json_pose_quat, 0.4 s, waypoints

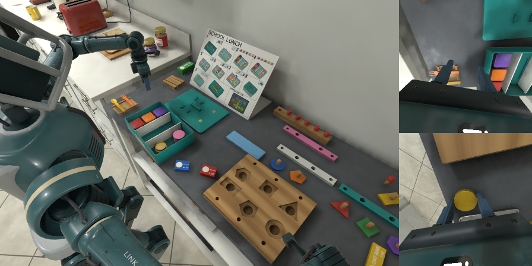R 392 -631 13, 1 0 -100, 99 12 1, 50. L 460 299 126, -1 0 -100, -22 -97 0, 56. Base. Camera 139 -553 730, 40 54 -74, 79 -62 -3
{"right": {"position": [0.392, -0.631, 0.013], "rotation": [0.003, 0.664, 0.748, 0.002], "gripper": 0.050}, "left": {"position": [0.460, 0.299, 0.126], "rotation": [0.002, -0.994, 0.112, 0.003], "gripper": 0.056}, "base": [0.000, 0.000, 0.000]}

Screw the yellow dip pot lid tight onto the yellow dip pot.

{"right": {"position": [0.392, -0.630, 0.056], "gripper": 0.041}, "left": {"position": [0.461, 0.299, 0.126]}}
